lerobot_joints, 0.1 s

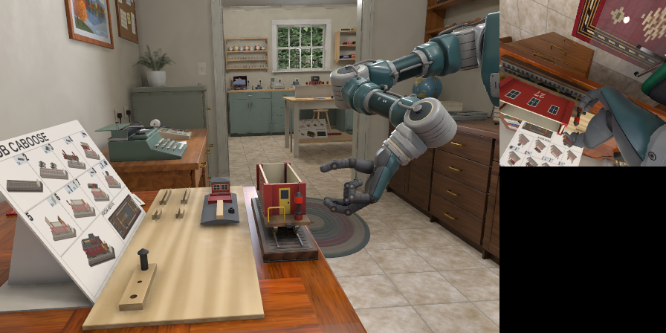R joints 75 11 -100 97 32 -101 -61, 567 -10 137, 87 -48 -13, -8 11 -99, 52, tips 15 12 125, 24 79 125, 6 80 126, -10 40 66, -21 39 60. Torso joints 673. Base. Camera 936 652 358, -28 -93 -23, -95 30 -3
{"j1.pos": 75.0, "j2.pos": 11.4, "j3.pos": -99.9, "j4.pos": 97.2, "j5.pos": 32.1, "j6.pos": -100.6, "j7.pos": -60.9, "grip.pos": 55, "thumb_x.pos": 15.4, "thumb_y.pos": 11.8, "thumb_z.pos": 124.8, "index_x.pos": 23.8, "index_y.pos": 78.9, "index_z.pos": 125.4, "middle_x.pos": 6.3, "middle_y.pos": 79.6, "middle_z.pos": 125.7, "ring_x.pos": -9.6, "ring_y.pos": 39.8, "ring_z.pos": 65.6, "little_x.pos": -21.5, "little_y.pos": 38.9, "little_z.pos": 59.8, "t1.pos": 672.7, "forward.pos": 0.0, "left.pos": 0.0, "turn_left.pos": 0.0}

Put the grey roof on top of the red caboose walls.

{"j1.pos": 74.9, "j2.pos": 15.2, "j3.pos": -93.5, "j4.pos": 100.1, "j5.pos": 34.0, "j6.pos": -101.8, "j7.pos": -49.9, "grip.pos": 35, "thumb_x.pos": 15.4, "thumb_y.pos": 20.8, "thumb_z.pos": 124.8, "index_x.pos": 23.8, "index_y.pos": 66.9, "index_z.pos": 125.4, "middle_x.pos": 6.3, "middle_y.pos": 67.6, "middle_z.pos": 125.7, "ring_x.pos": -9.7, "ring_y.pos": 40.1, "ring_z.pos": 65.5, "little_x.pos": -21.3, "little_y.pos": 38.9, "little_z.pos": 59.0, "t1.pos": 673.1, "forward.pos": 0.0, "left.pos": 0.0, "turn_left.pos": 0.0}
